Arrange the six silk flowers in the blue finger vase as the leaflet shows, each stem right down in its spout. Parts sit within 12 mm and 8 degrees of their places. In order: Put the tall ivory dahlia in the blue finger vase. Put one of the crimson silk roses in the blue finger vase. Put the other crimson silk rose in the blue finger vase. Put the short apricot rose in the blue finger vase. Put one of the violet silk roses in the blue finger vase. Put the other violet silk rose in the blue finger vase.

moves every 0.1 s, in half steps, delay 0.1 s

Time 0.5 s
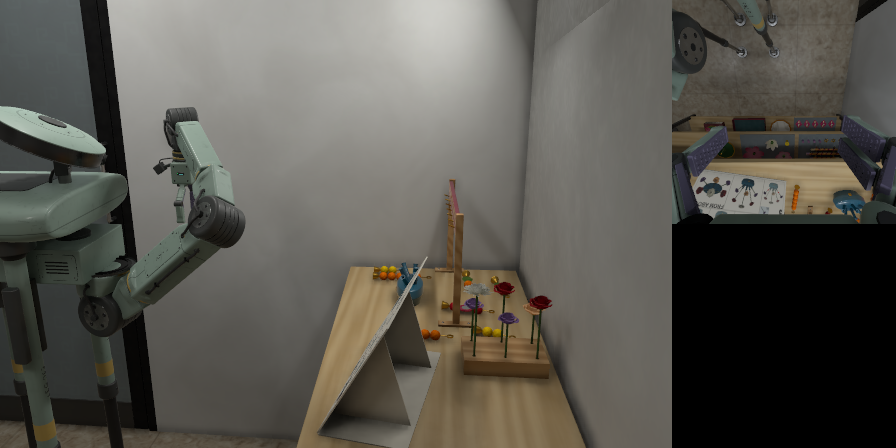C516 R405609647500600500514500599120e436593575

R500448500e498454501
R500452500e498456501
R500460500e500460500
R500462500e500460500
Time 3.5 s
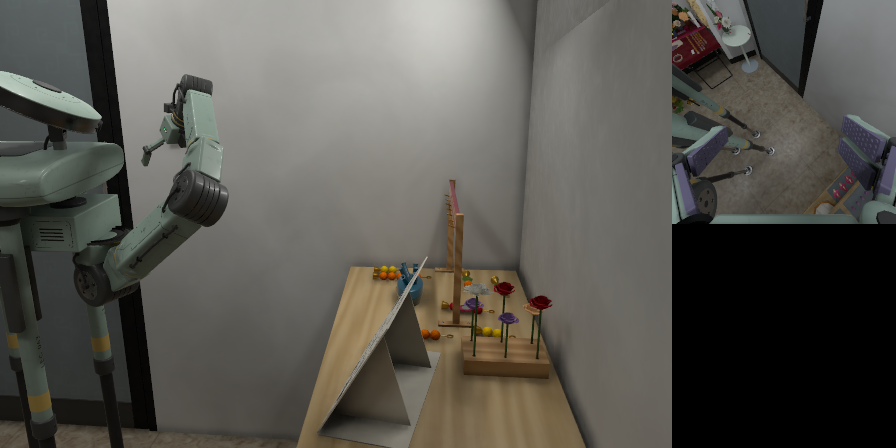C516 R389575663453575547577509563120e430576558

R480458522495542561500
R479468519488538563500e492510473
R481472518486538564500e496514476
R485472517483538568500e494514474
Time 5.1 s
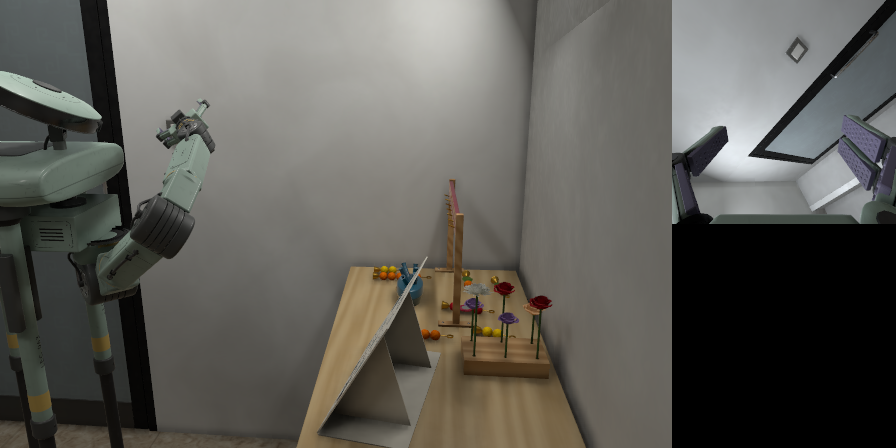C516 R399551678469489594418553479120e418584534

R535494484493516610500
R494476476496506600500
R465470475498498588500
R456478477497496584500
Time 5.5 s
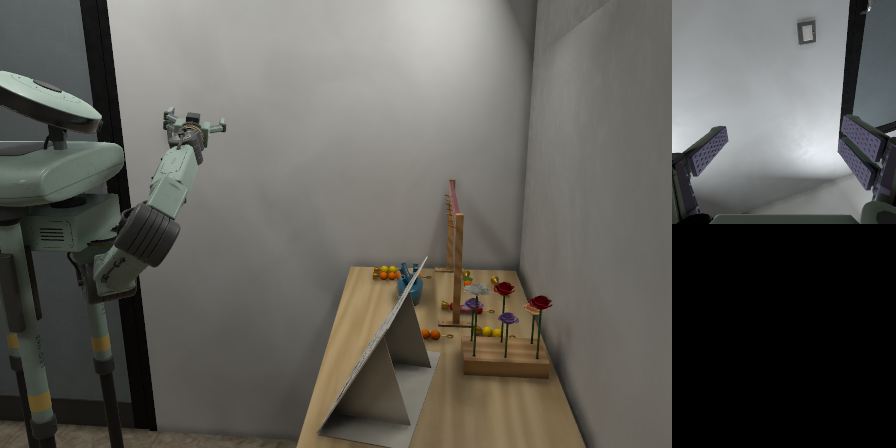C516 R406548674495481598406467489120e408584527

R464492481497500580500e465496483
R505498487495518552500e477496492
R562506491486540507500e491492502
R598512489473552475500e498486508
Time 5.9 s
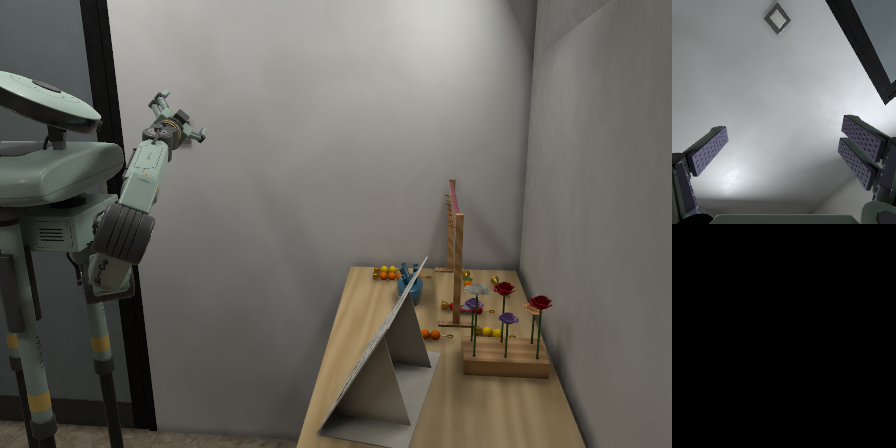C516 R404547671513485598430429498120e402582524

R597520483466550465500e503486511
R591528475458546463500e501486511
R583536467449540465500e499484512
R576540459444534467500e499484512
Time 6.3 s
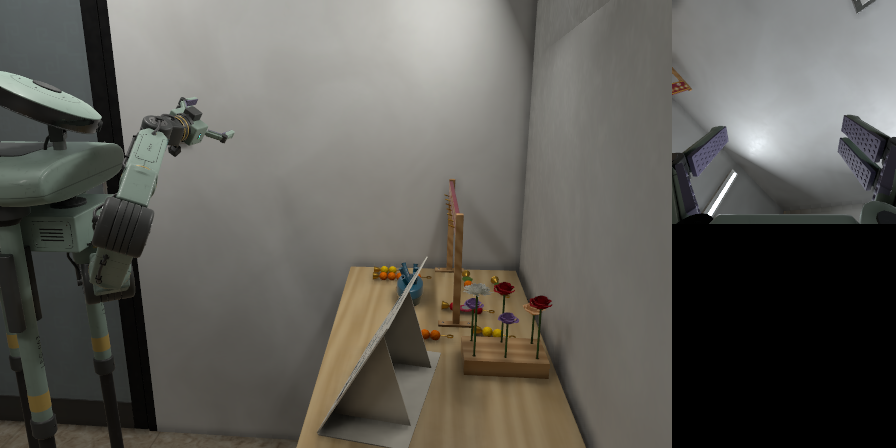C516 R425552666545504589422454541120e403580527

R574538451441530473500e500486510
R576534445441524479500
R575530440442518483500
R572532436441512487500
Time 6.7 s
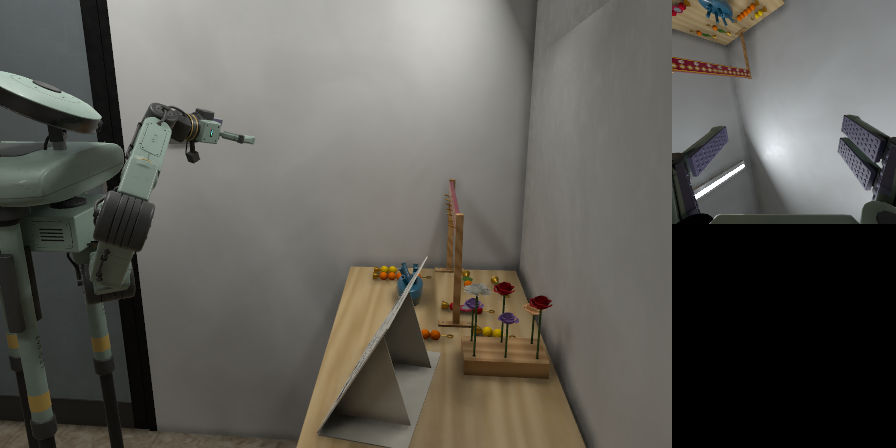C516 R439560657562526574426487566120e403578528

R562534435442506492500
R552534435443502496500
R542532432442498500500
R536526422448494503500e492494500
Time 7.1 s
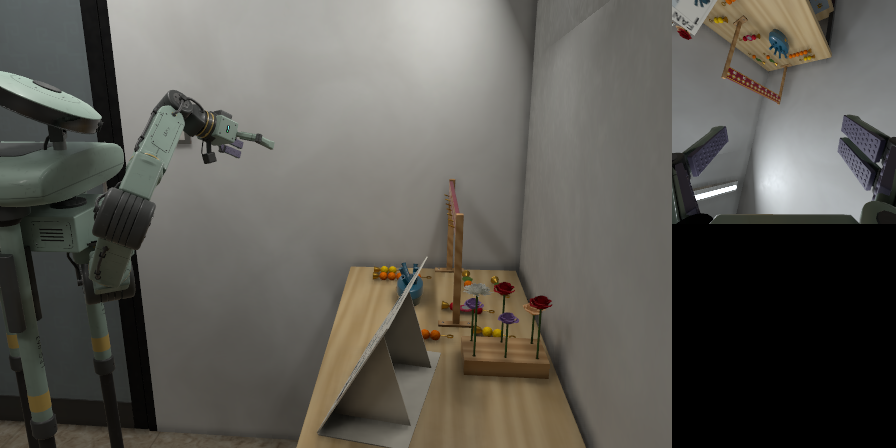C516 R453568641567552552429525566120e403577529

R536508389459496508500e478508482
R538480342479502511500e462532455
R527464309498508510500e445552439
R511462292508510508500e432562433
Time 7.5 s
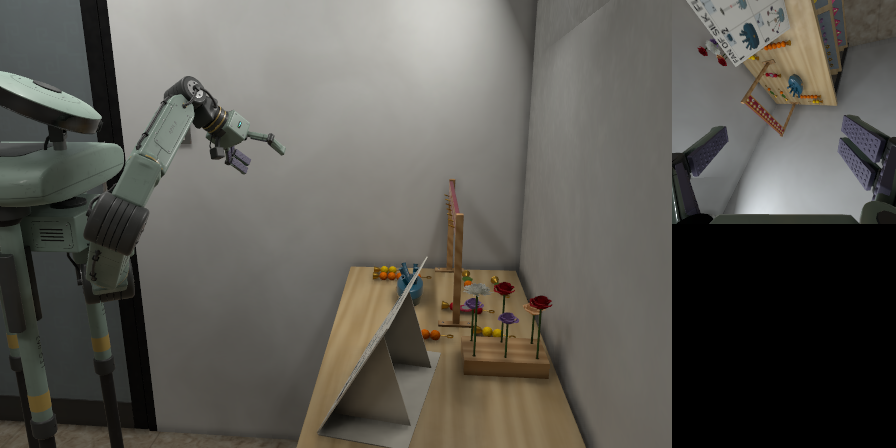C516 R459569619563567539426536557120e399580524

R491470296511510507500e428560443
R485484298511510507500e428558451
R505510293510520511500e433552463
R537542303508532517500e450536477
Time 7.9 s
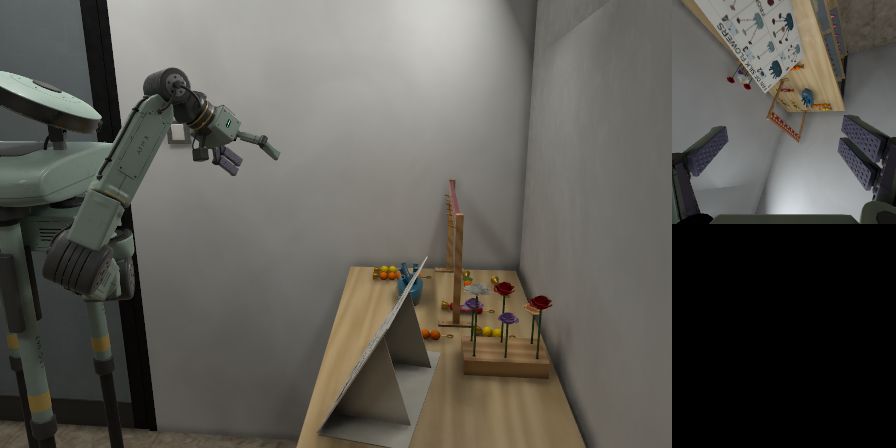C516 R458563569561568541428526564120e381597509

R554566318505538520500e462522486
R549576337503538521500e473516491
R534578348500536523500e477512494
R519578358499534520500e481510493
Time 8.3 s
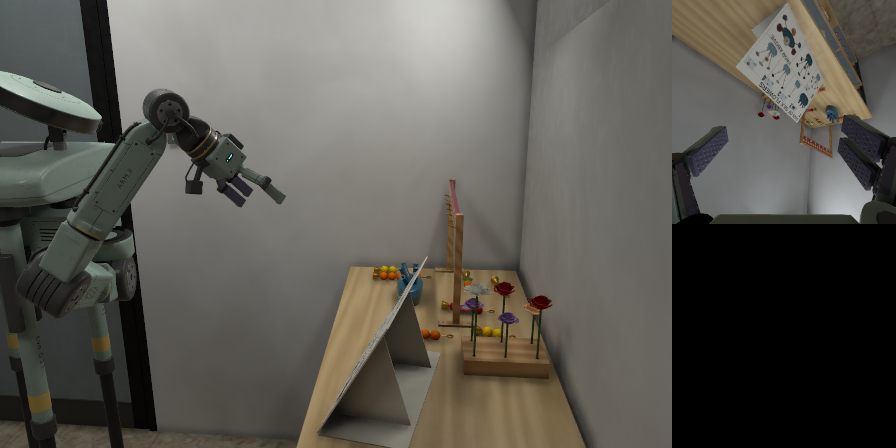C516 R467577532559576529443513581120e375601507

R507580366499532520500e481512493
R496578375499530520500e481512495
R488572390499528518500e484510496
R484566401498524516500e484510496
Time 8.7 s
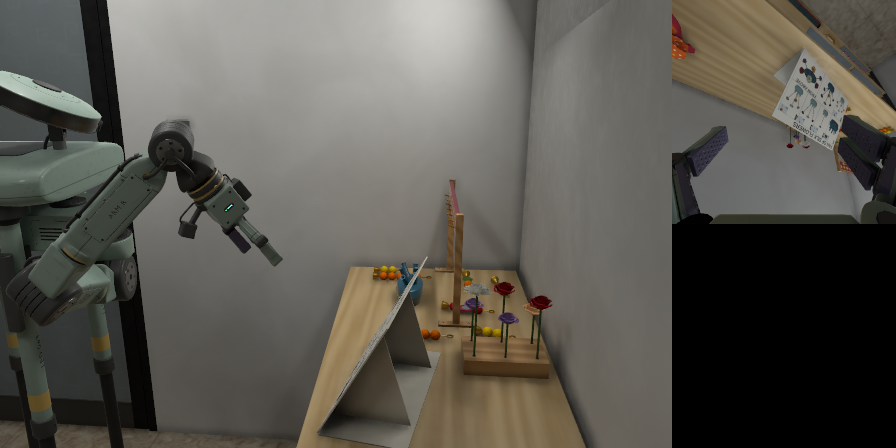C516 R468593504551584518461504592120e371604506

R480558415499520514500e486508497
R479552427499518514500e486506499
R478546439499516512500e488506499
R481536454500512510500e490508500
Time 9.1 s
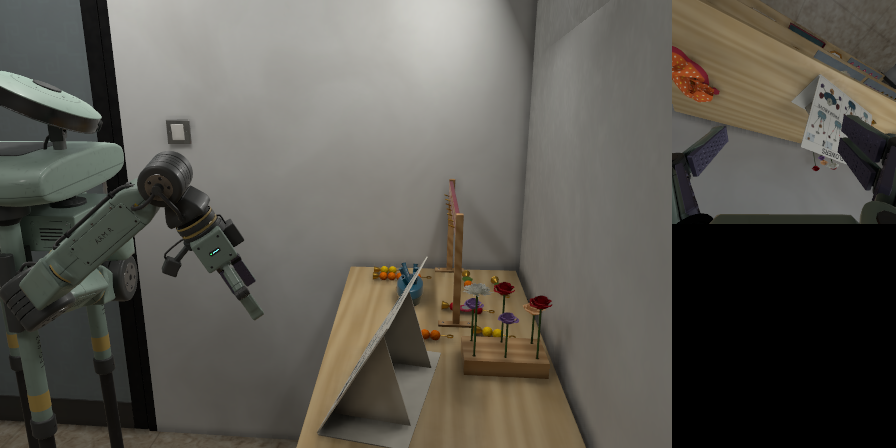C516 R463605487544589511473501596120e368606505

R483528463498510508500e494502499
R488520474499506506500
R493512486
hold
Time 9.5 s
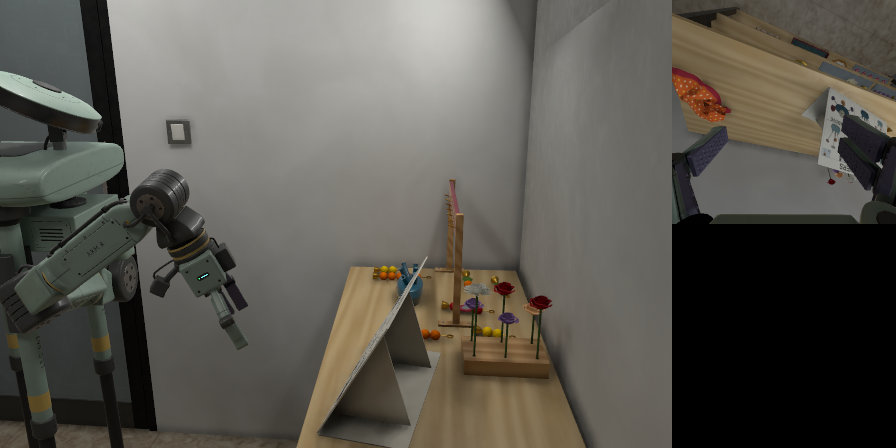C516 R460611480540591509479500598120e367606505

R500500498500502500500
hold
hold
hold
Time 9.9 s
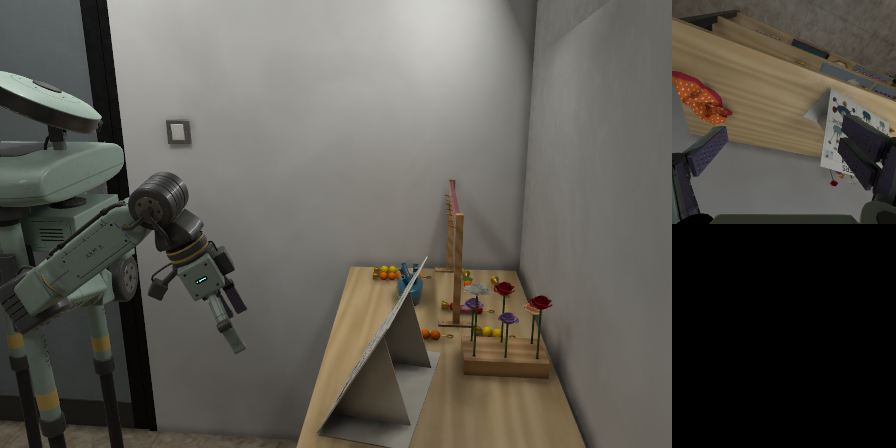C516 R460611480540591509480500598120e367607505

B505502504
B513505511
B524510520
B534514528
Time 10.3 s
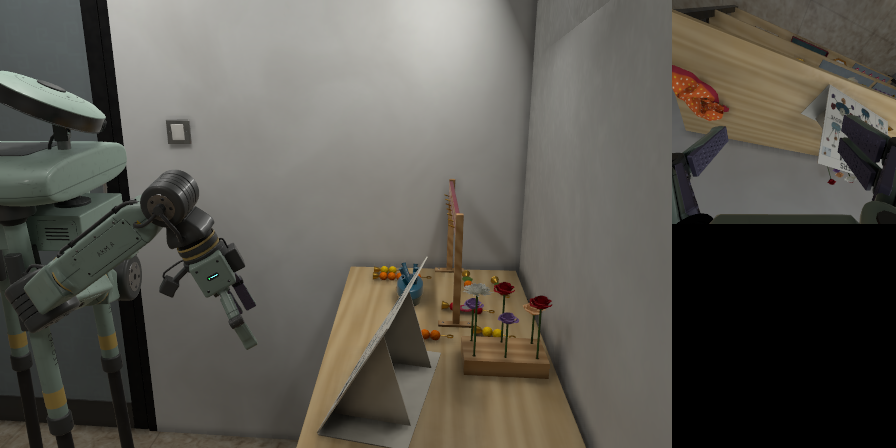C516 R466611484540591509478500597120e371607506

B543518535
B549522540
B554525546
B558526549
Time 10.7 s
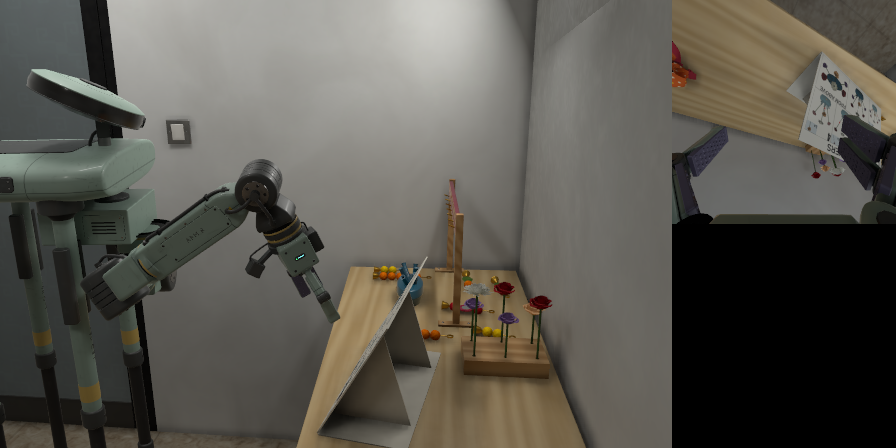C516 R503611512538591514465500594120e408607523

B561527551
B561527551
B558526549
B556525548
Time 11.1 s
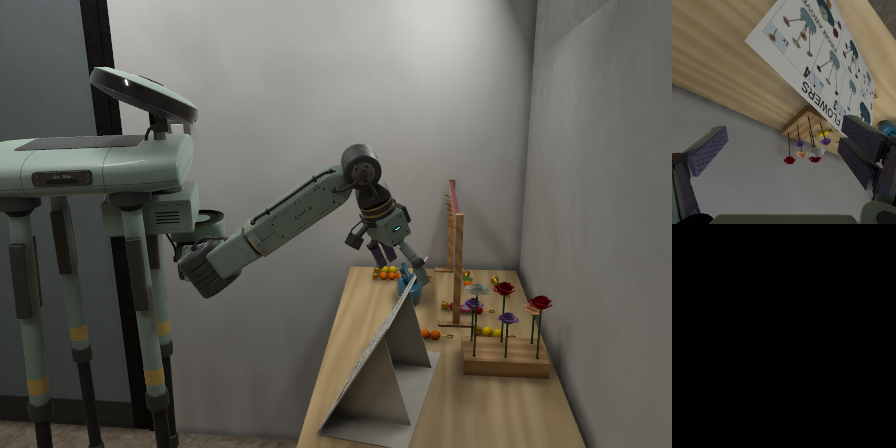C516 R538612546536591519453500588120e437607541

B551523543
B544520537
B536516530
B527511523
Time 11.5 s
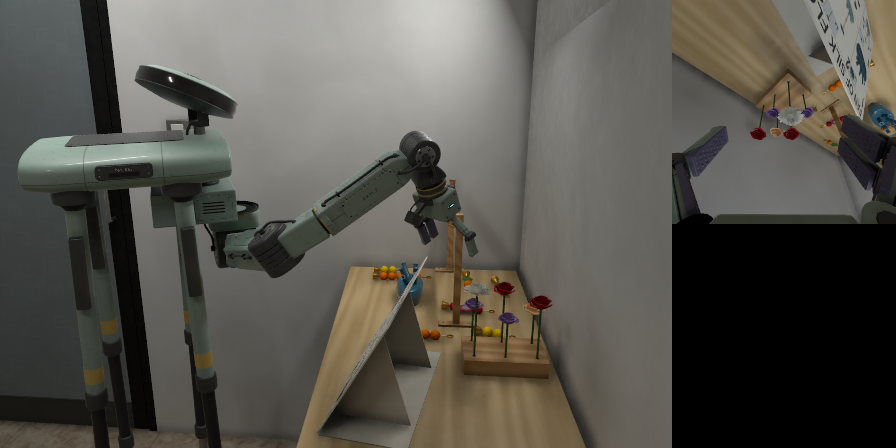C516 R567611585533592524441500581120e472606570

B517507515
B507503506
hold
hold
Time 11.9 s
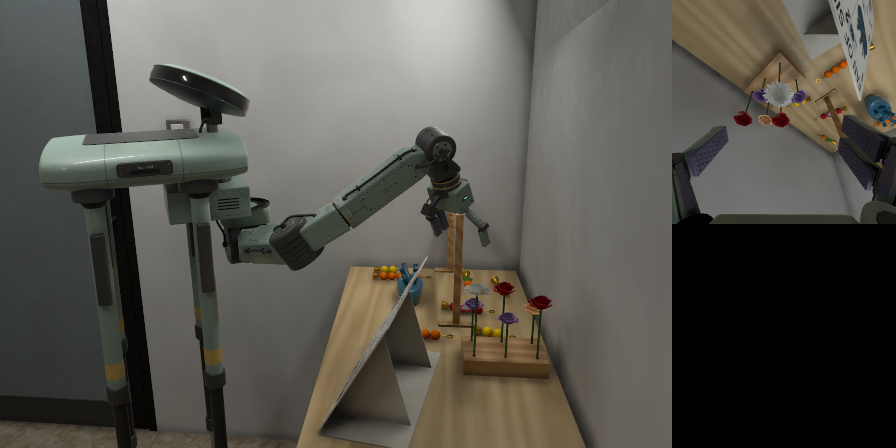C516 R572611593532591525439500580120e478606576

hold
hold
hold
hold
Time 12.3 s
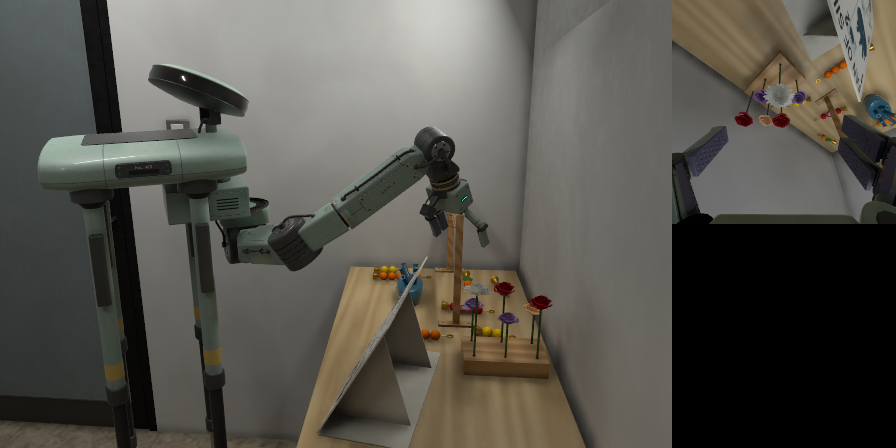C516 R572611593532591525439500579120e477607576

E499500
E484505
E455515
E421526
E395535
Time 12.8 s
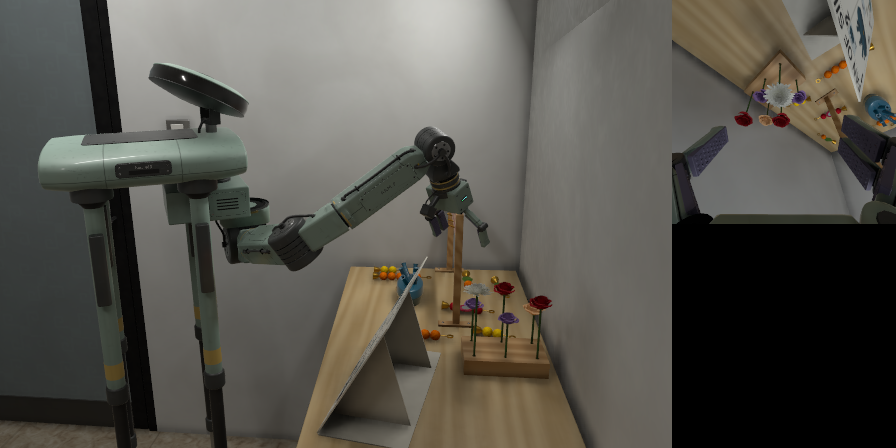C516 R572611593532591525439500579120e478607576

E384539
E392537
E418528
hold
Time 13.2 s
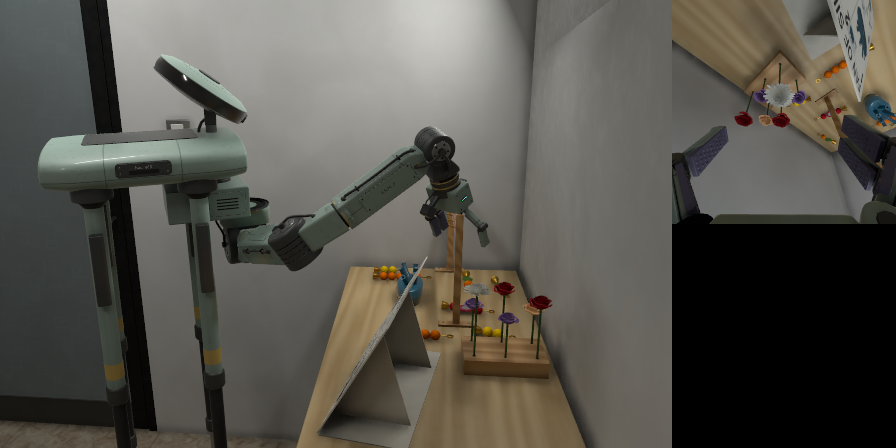C516 R572611593532591525439500579120e478607576

hold
hold
hold
hold
hold
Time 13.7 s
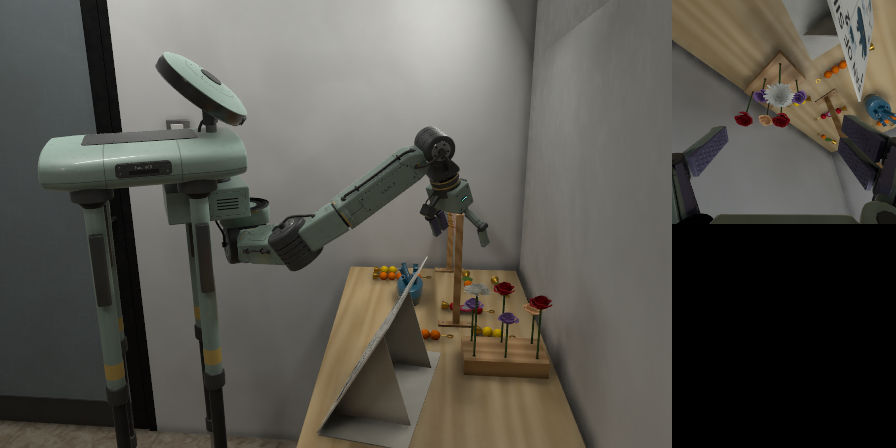C516 R572611593532591525439500579120e478607576

hold
R504520498500500500470
R510544494
R516564494500498500500
R518572496e498540490
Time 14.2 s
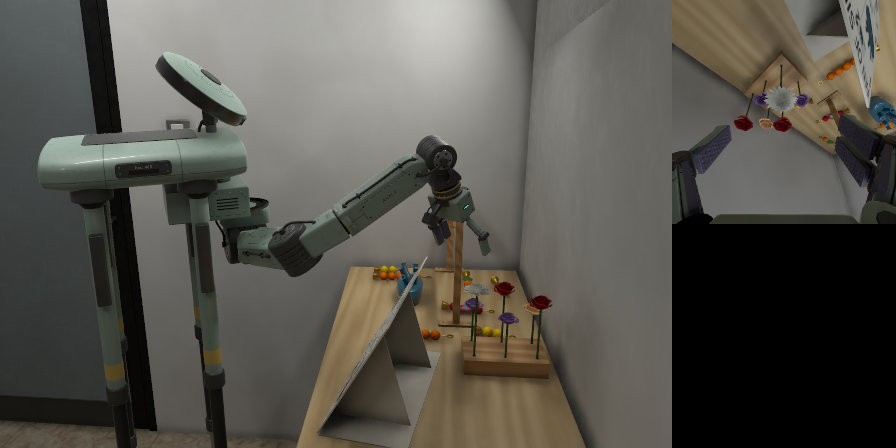C516 R574620592532591525439500579107e478612574

R516562500e496532492
R512542502
R506522502
hold
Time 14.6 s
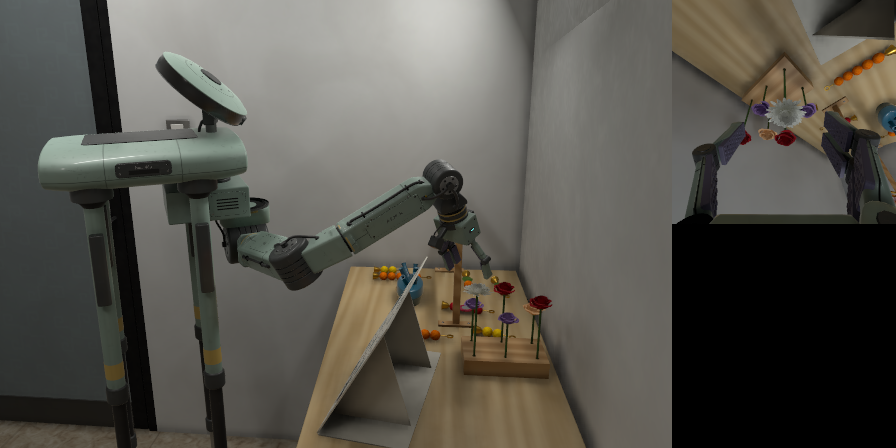C516 R577630592532591525439500579090e478617573

hold
hold
hold
R506516506
R512532510500500500490
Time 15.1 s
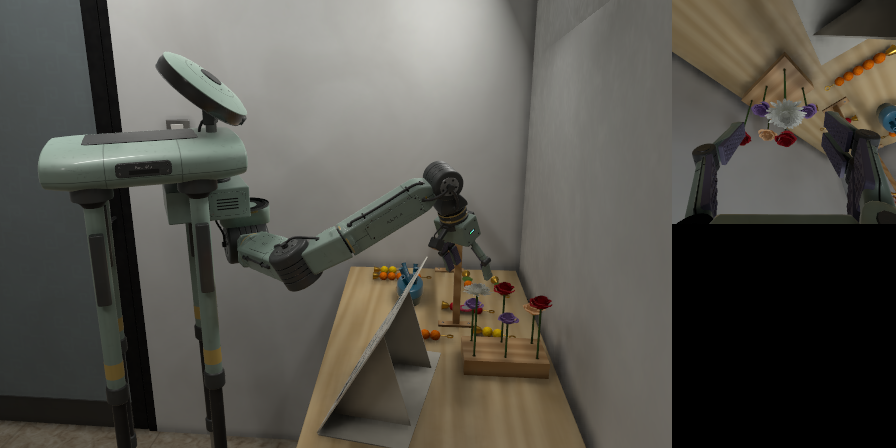C516 R577631593532591525439500579090e478618573

R518548514
R520552516
R518550514e504522500
R514540510
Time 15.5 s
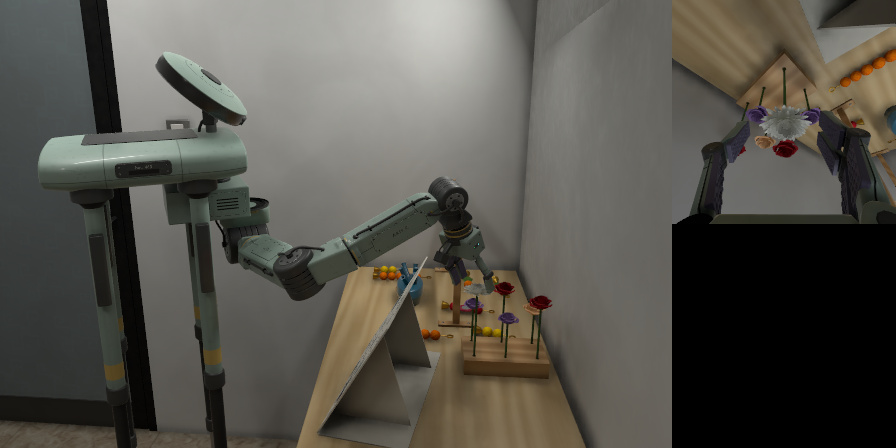C516 R581642596532591525438500579080e480624573

R510530508
R508524506
R504514504
hold
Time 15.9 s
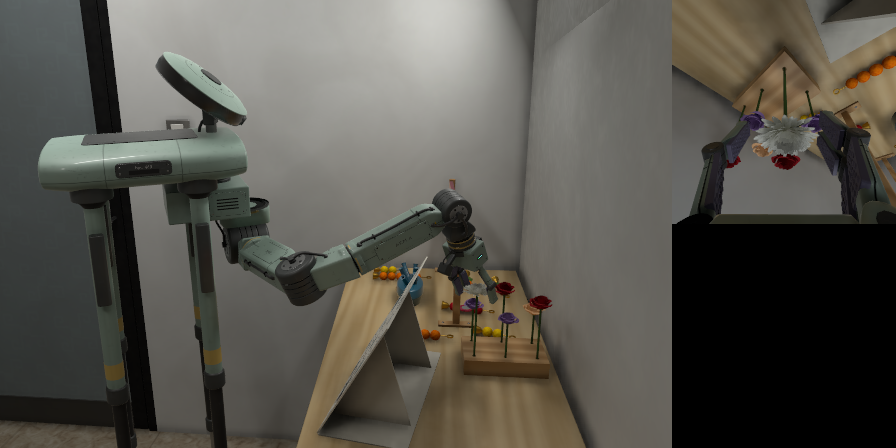C516 R583647597532591525439500579080e480626574

hold
R500500498500500500479
hold
hold
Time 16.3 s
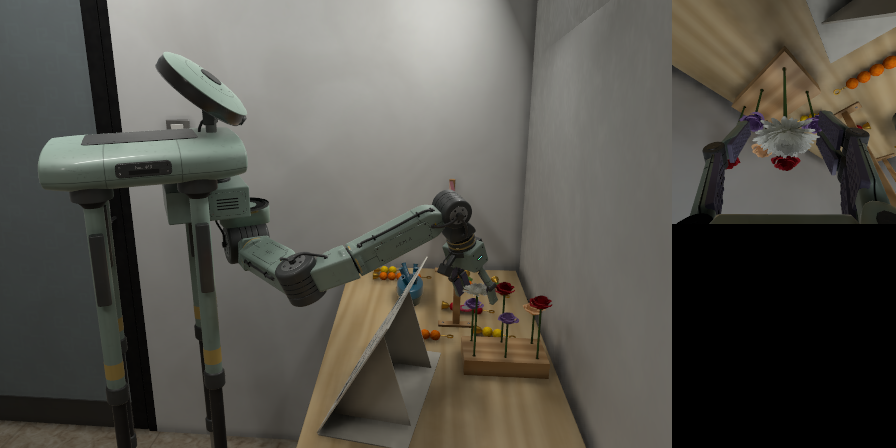C516 R583647597532591525439500579076e480627573

hold
hold
hold
hold
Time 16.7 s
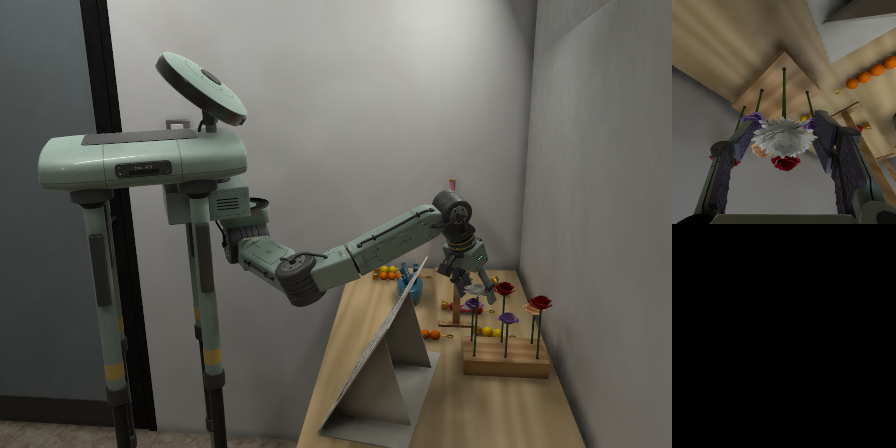C516 R583647597532591525439500579069e480627574

hold
R500484500
R500470500
R500458502
R500454502
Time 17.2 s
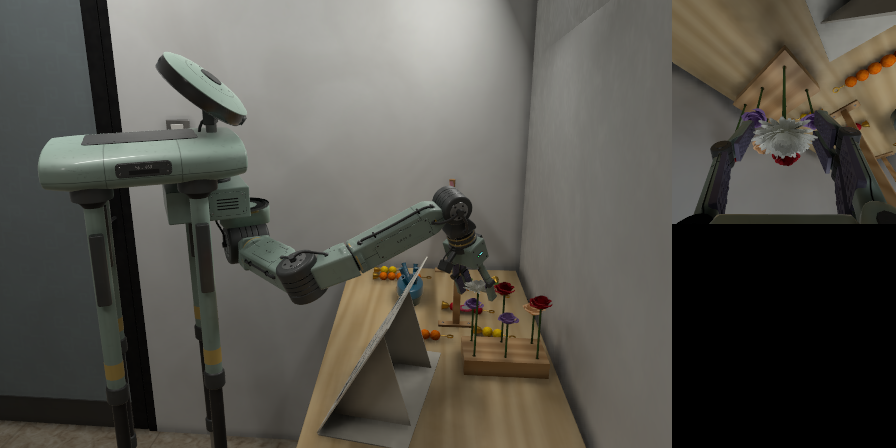C516 R583644597532591525439500579069e481625574

R500458500
R500472500e502478504
R500486500
hold
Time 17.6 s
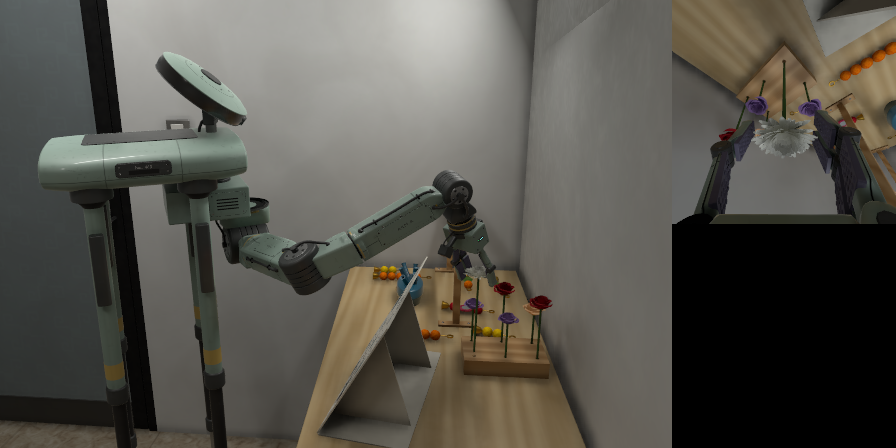C516 R583635597532591525438500579069e482620575

hold
hold
R496480506500502500500
R488458514
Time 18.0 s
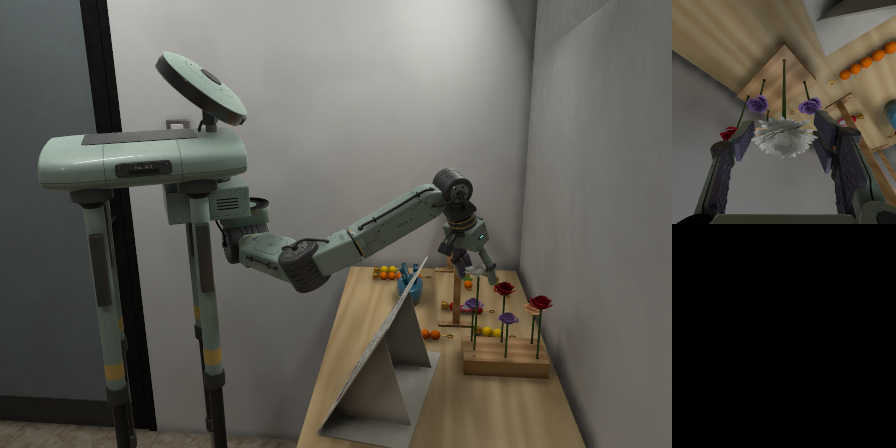C516 R583634597532591525439500579069e482619575

R474442536498504502500
R462438556498504502500e490462502
R464440576500504500500e492460504
R470446586502504500500e498466508
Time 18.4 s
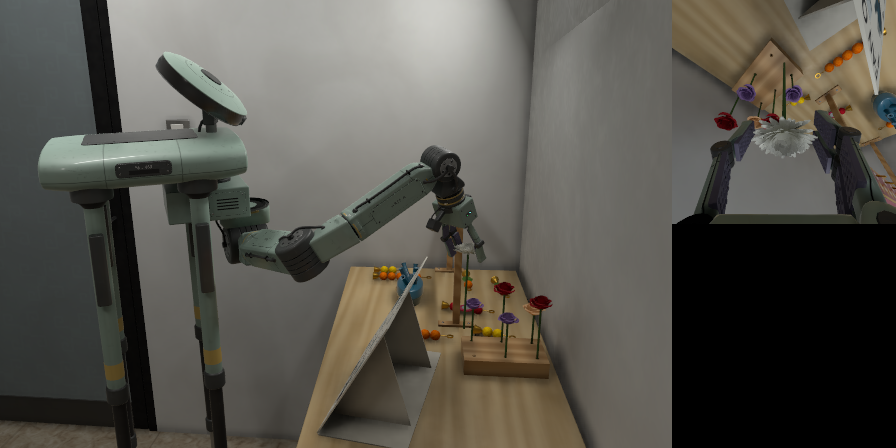C516 R575620609533592523442501581069e480611576

R479454598502504500500e510472514
R487462600502504498500e518472518
R489466606502506498500e522470522
R487472604502506498500e524472524
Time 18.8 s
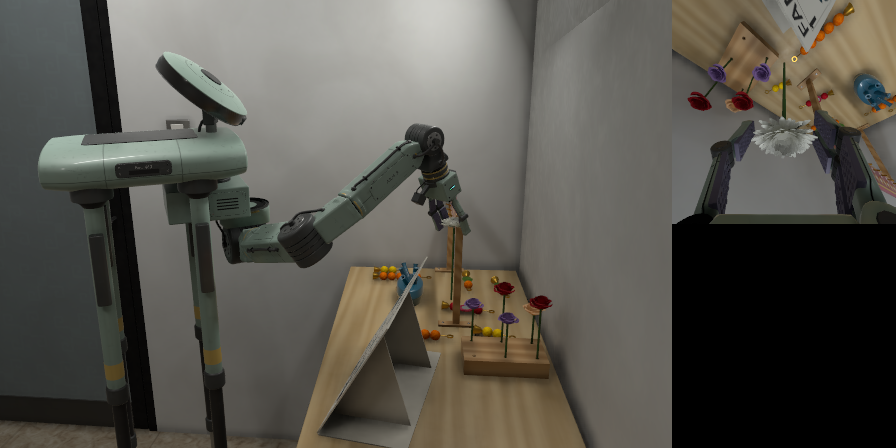C516 R572612628535591522444501583069e483606579

R483478604502504500500e526472528
R481482606504504502500e526472530
R479486610504506502500e528470534
R481492606502506502500e530470538
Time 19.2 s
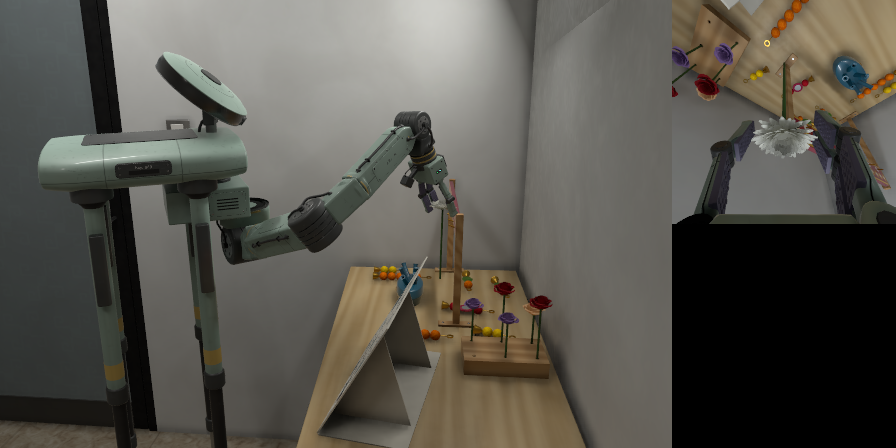C516 R568607654535591522449499586069e490597587

R485500608502506502500e534472542
R489504608502506502500e542480548
R493508606502506502500e558500556
R499514606502506502500
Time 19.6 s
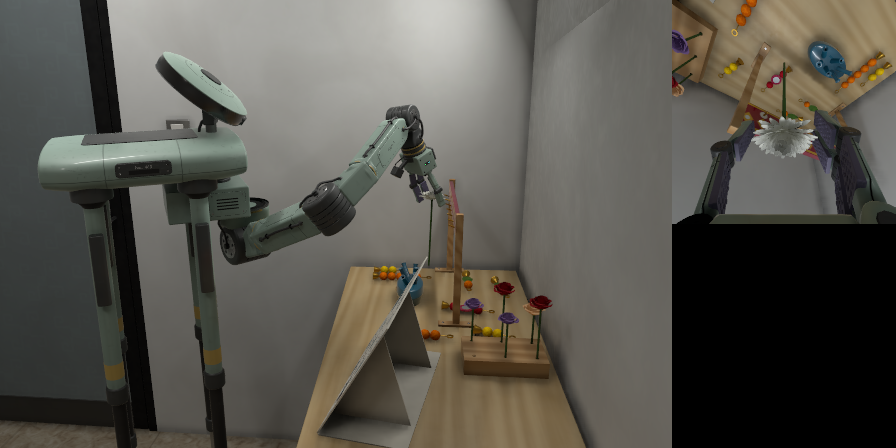C516 R565608678535591521453498588069e499593598

R503516608502506504500
R503514606500506504500e552496576
R503516602498508504500e556506584
R505520592498508504500e546502580
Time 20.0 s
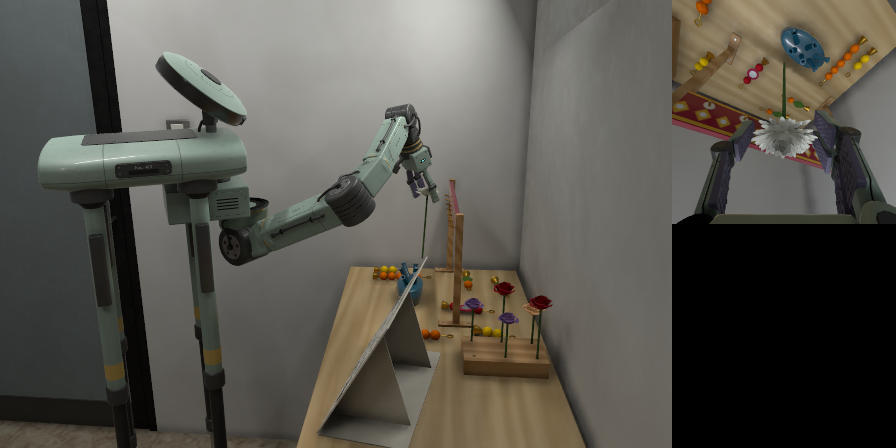C516 R566611701533593519458496591069e511593615

R504526562498506504500
R498528532500504502500
R498520510
hold
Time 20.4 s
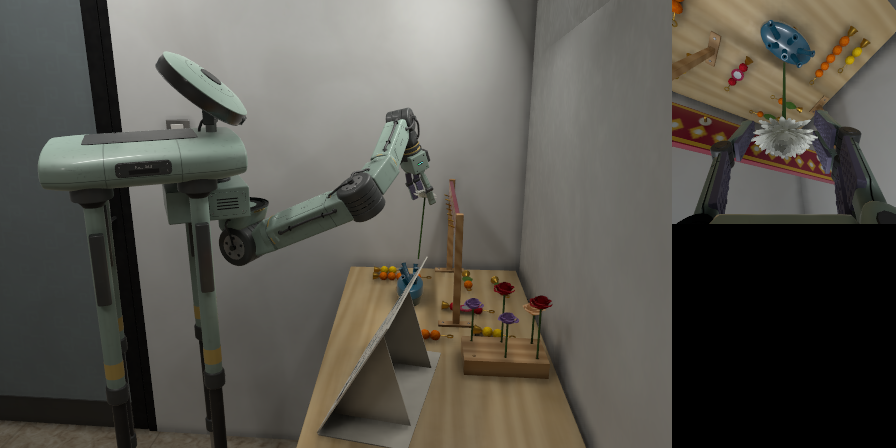C516 R566617710532593517461497592069e515594622

hold
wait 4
R500500498
hold
hold
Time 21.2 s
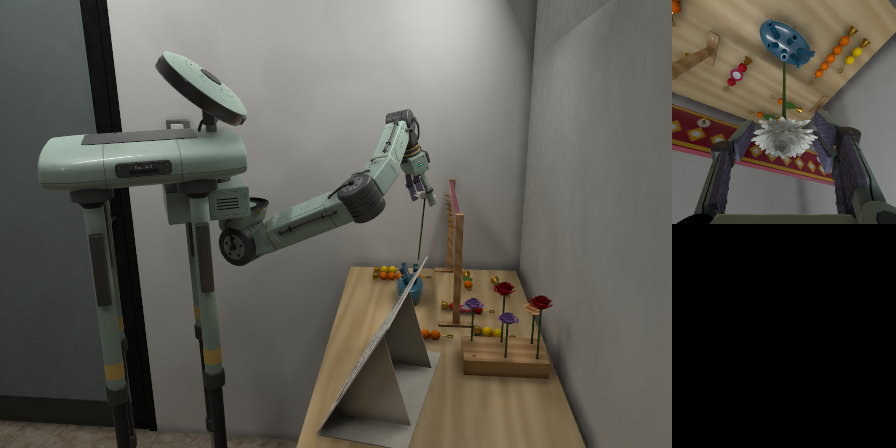C516 R566617709531593517461496592069e515594621

hold
R498508500
R496516498
R496520498
